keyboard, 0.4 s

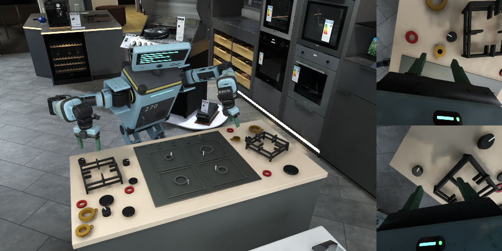R -497 816 1225, 0 100 1, 98 0 -19, 83. L 266 814 1483, 31 94 14, 42 -1 -91, 62. Base. Camera 1812, 0 49 87, 100 0 0

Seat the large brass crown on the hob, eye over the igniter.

B 13 -22 2.6
